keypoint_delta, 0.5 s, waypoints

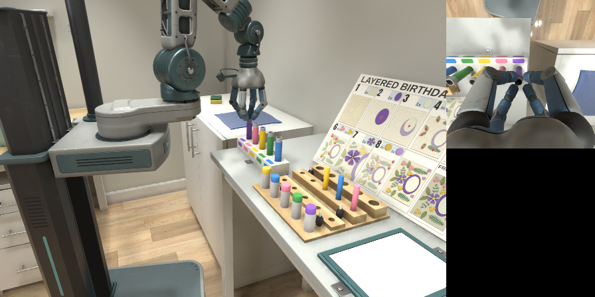R 78 279 976, 0 100 0, 42 0 91, 21, tips 0 -20 157, 20 0 157, 0 20 158, -20 0 157. Base. Camera 406, -1 38 92, 100 3 0

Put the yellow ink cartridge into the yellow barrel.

R522479454499500494503500504t500498501i503500501m500503500r497500500 B500500500
